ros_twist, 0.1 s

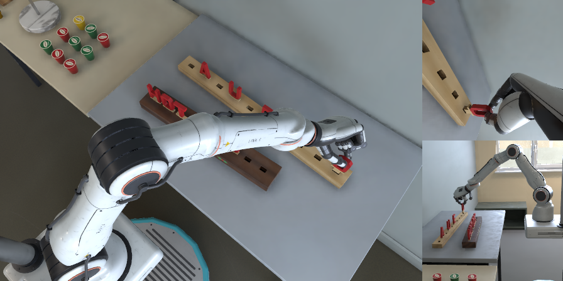R 721 -339 126, 4 -66 -75, 100 -1 6, 0, tips 22 50 176, 24 77 178, 9 62 95, -14 58 85, -30 58 76. Base. Camera 193 -308 1035, 31 30 -90, 66 -75 -2

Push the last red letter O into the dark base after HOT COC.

twist: {linear: {x: -0.002, y: -0.003, z: 0.020}, angular: {x: 0.00, y: 0.00, z: 0.00}}
gripper: {position: 0.000}
thumb: {thumb_x: 0.000, thumb_y: 0.000, thumb_z: 0.000}
index: {index_x: 0.000, index_y: 0.000, index_z: 0.000}
middle: {middle_x: 0.000, middle_y: 0.001, middle_z: -0.019}
ring: {ring_x: -0.004, ring_y: 0.003, ring_z: -0.019}
little: {little_x: -0.002, little_y: 0.005, little_z: -0.016}
cmd_vel: {linear: {x: 0.000, y: 0.000}, angular: {z: 0.00}}
